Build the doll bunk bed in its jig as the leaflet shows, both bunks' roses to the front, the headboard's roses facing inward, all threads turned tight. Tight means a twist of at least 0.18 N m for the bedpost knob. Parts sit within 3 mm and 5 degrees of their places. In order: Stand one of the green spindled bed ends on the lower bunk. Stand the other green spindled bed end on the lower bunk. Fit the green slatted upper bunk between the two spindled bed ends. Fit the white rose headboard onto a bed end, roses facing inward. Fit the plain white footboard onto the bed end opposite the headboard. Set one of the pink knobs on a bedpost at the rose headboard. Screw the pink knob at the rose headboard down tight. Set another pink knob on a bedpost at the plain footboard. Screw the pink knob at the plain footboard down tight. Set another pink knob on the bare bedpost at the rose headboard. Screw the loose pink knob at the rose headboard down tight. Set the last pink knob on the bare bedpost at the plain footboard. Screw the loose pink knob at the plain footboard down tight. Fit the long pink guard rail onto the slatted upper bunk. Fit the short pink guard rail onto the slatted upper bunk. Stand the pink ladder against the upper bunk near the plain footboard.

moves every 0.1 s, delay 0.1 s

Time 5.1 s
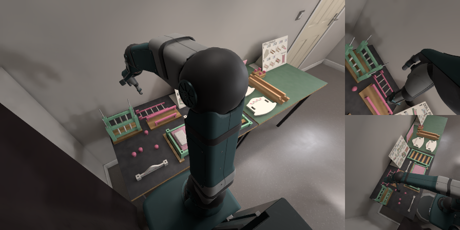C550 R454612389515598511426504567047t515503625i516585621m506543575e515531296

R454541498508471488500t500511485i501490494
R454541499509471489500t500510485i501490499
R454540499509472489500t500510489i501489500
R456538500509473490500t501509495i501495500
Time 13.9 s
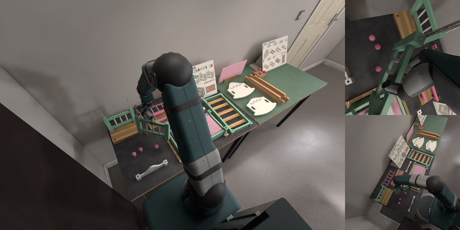C550 R477664376548581466435559548000t540527606i519534604m506536601e501547325

R566490488500536500500
R562494490499535500500
R553501493499531500500
R542508495500525500500
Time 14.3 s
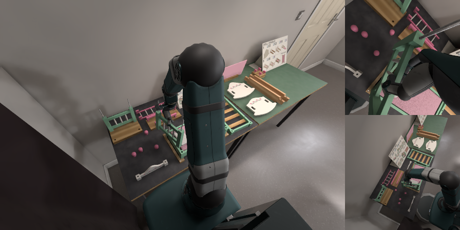C550 R503661370524581447467558574000t540527606i519534604m506536601e516539318

R526513498500516500500
R513514499500508500500
R505509500500503500500
hold
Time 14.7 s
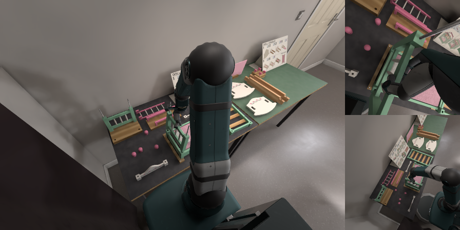C550 R512666368513581443483558579000t540527606i519534604m506536601e521539319

hold
hold
R499502501
R498504502500499500500
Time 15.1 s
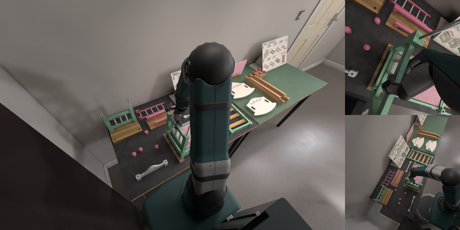C550 R512666368513581443483558579000t540527606i519534604m506536601e521540319

R498504501
R499503500
R500503500
R500503500
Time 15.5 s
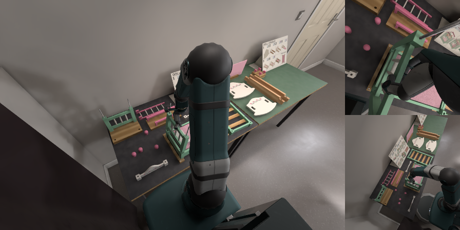C550 R511668369513581443482558579000t540527606i519534604m506536601e521540321

R500502500
R499502499
R497503498
R495504498
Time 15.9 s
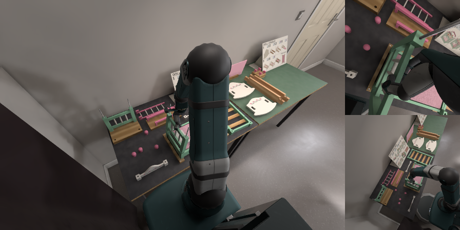C550 R511670369513581443482558579000t540527606i519534604m506536601e521541322

R494504498
R495504497
R496504497
R497504499
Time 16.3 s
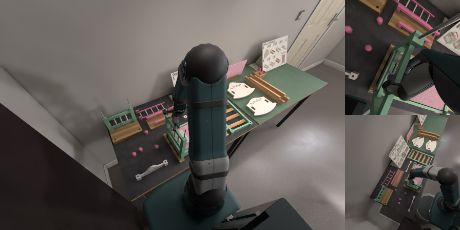C550 R509671367513581443482558579000t540527606i519534603m506536601e519541322

R498504500
R499504500
hold
hold
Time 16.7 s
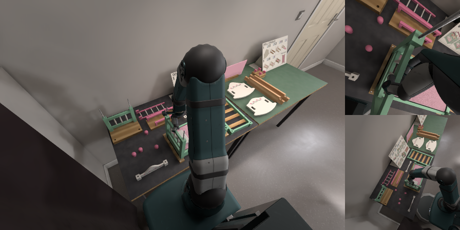C550 R508673367513581443482558579000t540527606i519533603m506536601e519542324

Rt504502498i501500500
Rt505502497i501499500
Rt505502497
Rt505501497i501499500
Rt506501498
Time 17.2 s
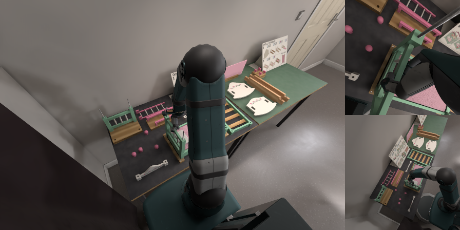C550 R508673367513581443482558579000t545528604i520533603m506536601e519542324

Rt506501498i500501500
Rt506501497
Rt506501497
Rt506501497
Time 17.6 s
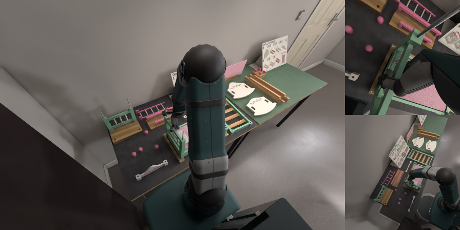C550 R508673367513581443482558579000t553529601i520533602m506536601e519542324

Rt506501497
Rt506501497
hold
R501498500
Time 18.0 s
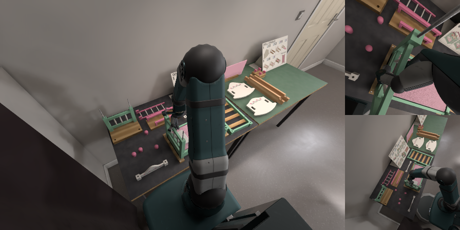C550 R508673367513581443482558579000t560531597i520533602m506536601e519542324

R503485501501502500500
R504471502501504500500
R499464497502506501500
R489466491504507501500
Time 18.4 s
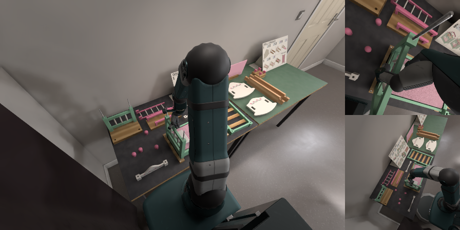C550 R509667368511582444484557580000t562531596i520533603m506536601e520539319

R473475486505509502500
R460484484505512503500
R451494489504514504500
R446500499502517504500
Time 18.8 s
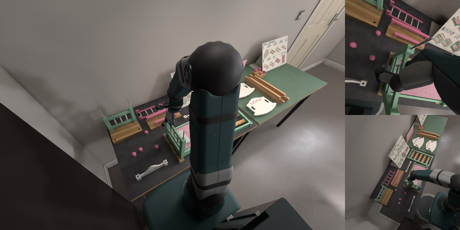C550 R499656363502586449493551586000t562531596i520533603m506536601e519534306

R441506511499520504500
R438509520497523504500
R438511525496525503500
R439512528496526502500
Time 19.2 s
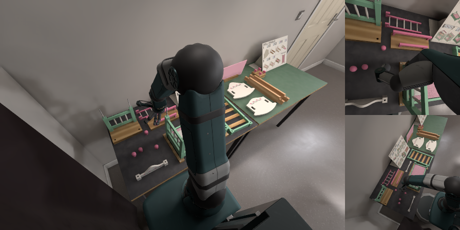C550 R475658367483585450514552584000t562531596i520533603m506536601e511537310

R441513530496527502500
R443514532496528501500
R443514533496529501500
R444515533497529500500
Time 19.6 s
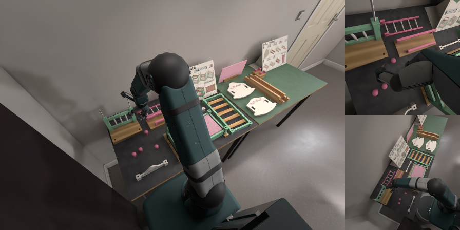C550 R450663379463581455543558570000t562531596i520533603m506536601e497547323

R445516533497530500500
R447518533497530500500
R450522532498528499500
R456525528498525499500
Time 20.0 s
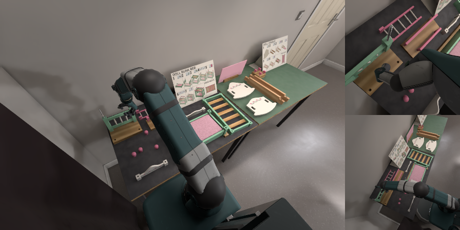C550 R429668392449580468565560546000t562531596i520533603m506536601e483565333

R470526519499518500500
R484523511500511500500
R494513505
hold
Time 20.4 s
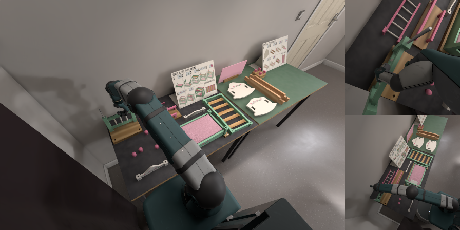C550 R413679403442580483577560521000t562531596i520533603m506536601e475585339

R500501500
hold
R501501500
R500508501
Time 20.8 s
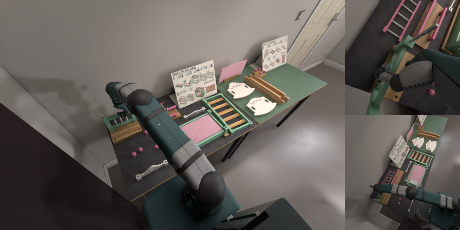C550 R413680403442580484577560521000t562531596i520533603m506536601e474586340

R500516501
R500520500
R500519501
R499514502
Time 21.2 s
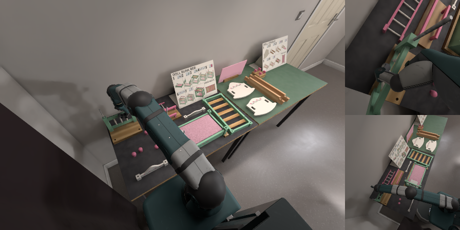C550 R413686403442580484577560521000t562531596i520533603m506536601e474590340

R499510503
R499505502
hold
R500500500
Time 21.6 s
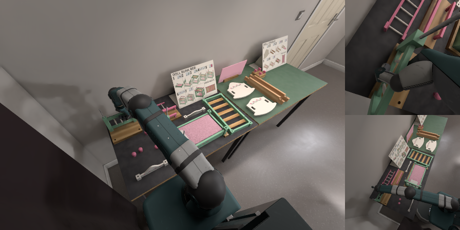C550 R412690404442580484577560521000t562531596i520533603m506536601e473594341

hold
Rt495499503
Rt494499503
Rt494499503
Rt494499503
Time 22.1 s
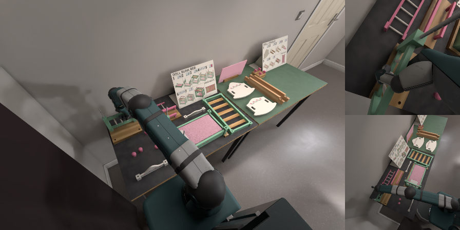C550 R412690404442580484577560521000t558530598i520533603m506536601e473594341

Rt494499503
Rt494499503
Rt494500502
Rt493500502
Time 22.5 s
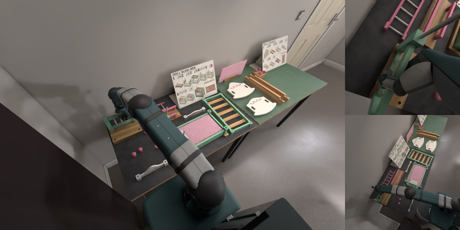C550 R412690404442580484577560521000t551529602i520533603m506536601e473594341

Rt493500502
Rt493500502
Rt493500502i499500500
Rt493500501i499499500
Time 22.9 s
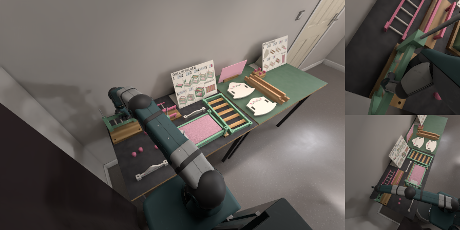C550 R412690404442580484577560521000t543529604i520533603m506536601e473594341

Rt493500501i499499500
R500499499t492501501i499498499
R500492500i500499499
R499485500i501499498
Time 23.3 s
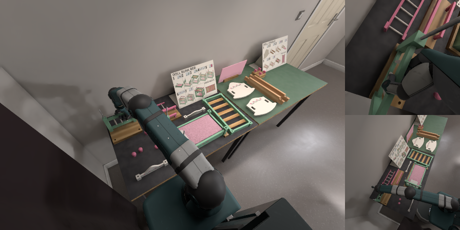C550 R412690404442580484577560520000t540527605i519533603m506536601e473594341

R500482500
R501484500
R500489500
R500496500
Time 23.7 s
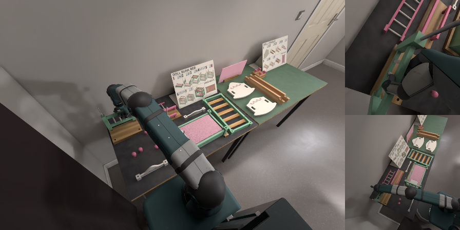C550 R412684404442580484577560521000t541527606i520533603m506536601e474590340

hold
hold
R510487500501501501500
R521475500501503501500
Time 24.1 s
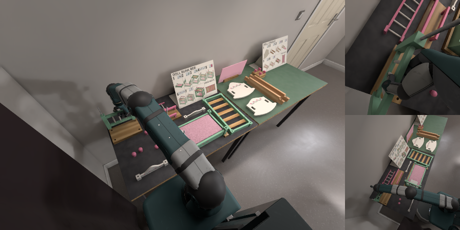C550 R412683404442580484577560521000t541527606i520534603m506536601e474589340

R538467500502505502500
R551470500502508502500
R560474501502511501500
R564481501501513501500
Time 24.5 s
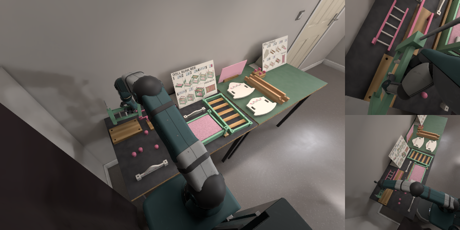C550 R429671405439579493577562515000t541527606i520533603m506536601e483572337

R566487501500515500500
R567490501499517500500
R567492502498518499500
R568494502498518499500
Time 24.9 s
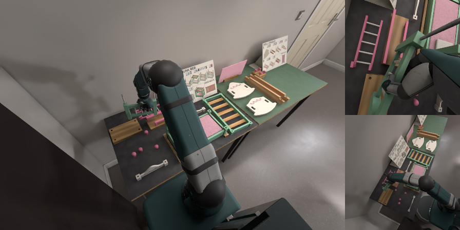C550 R456665405438578507578562498000t541527606i520533603m506536601e497557334

R568495502498518500500
R568495501499519500500
R567495501499520500500
R566496502498520500500
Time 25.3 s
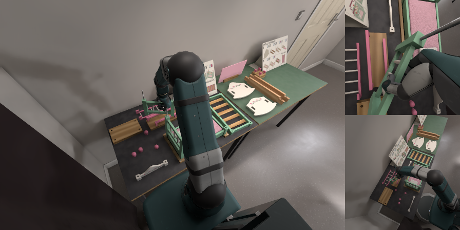C550 R484663406442579522575562476000t541527606i520533603m506536601e509550332

R566496502498520500500
R567496501498521500500
R567496500499521500500
R567496500499521500500
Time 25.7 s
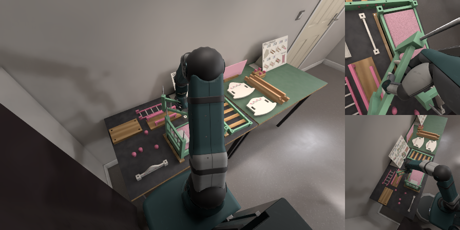C550 R512662407451579536565561454000t541527606i520533603m506536601e521547330

R567497500499521500500
R566497500499521500500
R566497499499521500500
R566497499499520500500
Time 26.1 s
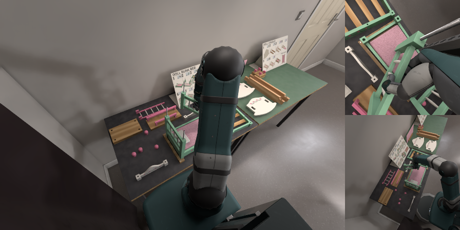C550 R540660407463580547549560436000t541527606i520533603m506536601e532546329

R566499499499520500500
R565502498499520500500
R557506499499517500500
R548511499500514500500
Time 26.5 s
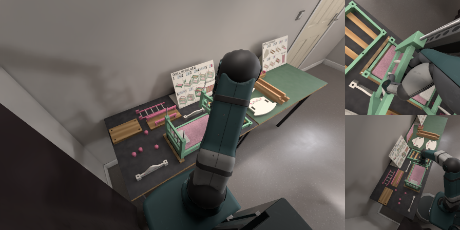C550 R568660406477581555529559425000t541527606i520534603m506536601e543548330

R531515500500509500500
R516515500500505500500
R505510500
hold
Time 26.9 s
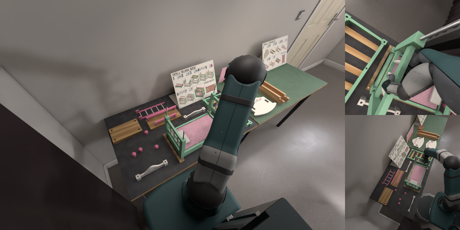C550 R579666405483581556520558421000t541527606i520534603m506536601e550553333

hold
hold
R501502501
R501505502
R501505502
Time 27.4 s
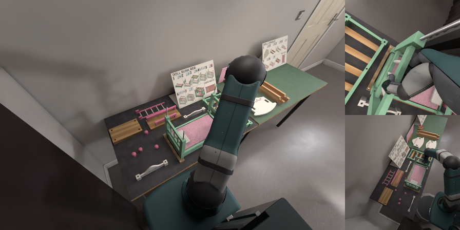C550 R579667406484581556520559421000t541527606i520534603m506536601e550554333

R501503501
R500502500
R500503500
R500503500
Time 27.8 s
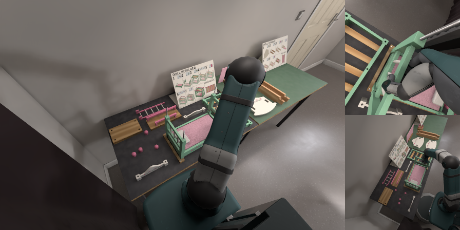C550 R580669406484581556520559421000t541527606i520534603m506536601e551555334

R500502500
R501503500
R501504500
R502504500
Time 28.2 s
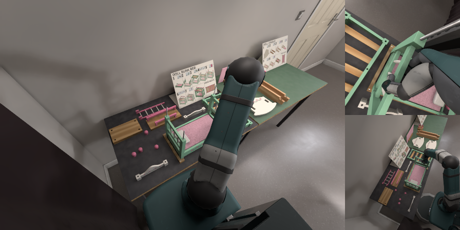C550 R580670406484581556520559421000t541527606i520534603m506536601e551556335

R502504500
R501504500
R501504500
R500504500
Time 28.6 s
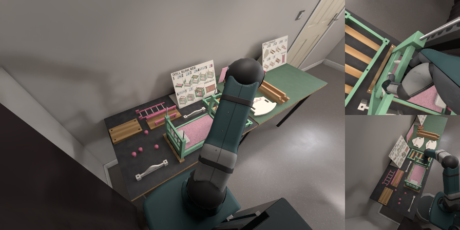C550 R580672406484581556520559421000t541527606i520533603m506536601e552557336

R500504500
hold
hold
hold
Rt505502497i500500501
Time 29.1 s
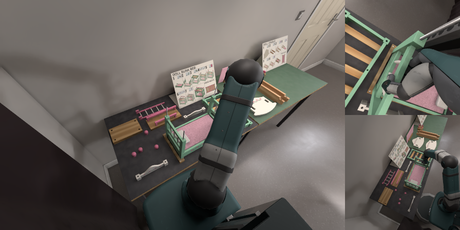C550 R581674407484581556520559422000t541527606i520533602m506536601e552558337

hold
Rt505502497
Rt506501498
Rt506501498i500501499
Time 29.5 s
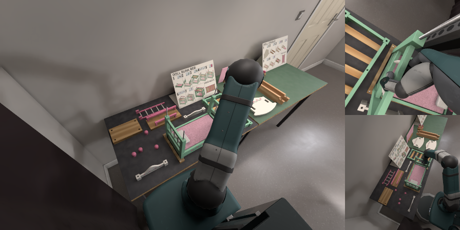C550 R581674407484581556520559422000t546529603i520533603m506536601e552558337

Rt506501497i500500499
Rt506501497
Rt506501497
Rt506501497
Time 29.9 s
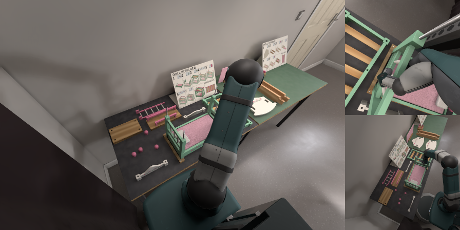C550 R581674407484581556520559422000t555530599i520533602m506536601e552558337

Rt506501497
hold
hold
R497485497501499500500
